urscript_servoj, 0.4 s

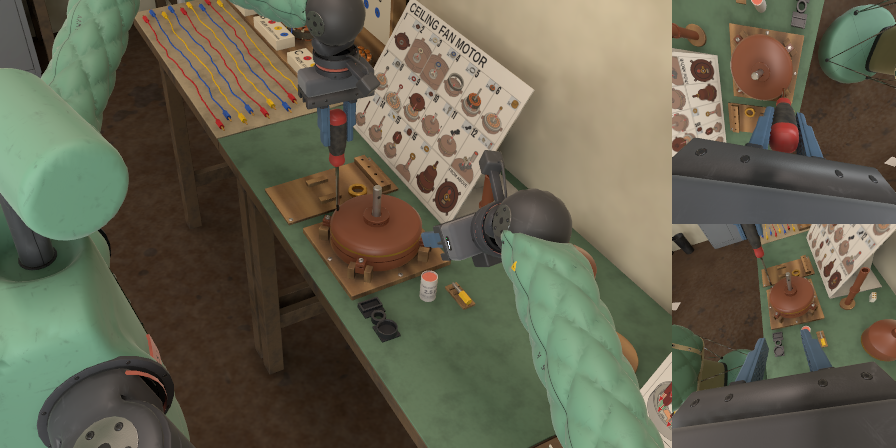R joints 108 61 -89 128 -53 51 -27, 576 -96 244, 2 77 -64, 100 -2 0, 46. L joints 129 52 -103 127 119 -91 -24, 549 184 252, 1 -1 -100, -99 11 -1, 29. Torso joints 445. Camera 59 -757 963, 35 68 -65, 89 -46 -1
servoj([1.8813, 1.0722, -1.5512, 2.2394, -0.9222, 0.8941, -0.4654]) # right
rq_move(147) # right
servoj([2.2555, 0.9162, -1.7970, 2.2124, 2.0816, -1.5818, -0.4275]) # left
rq_move(188) # left
set_torso([0.445])

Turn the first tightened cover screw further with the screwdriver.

servoj([2.3662, 0.8405, -1.9143, 2.2063, 2.1191, -1.4883, 0.4790]) # left
rq_move(255) # left
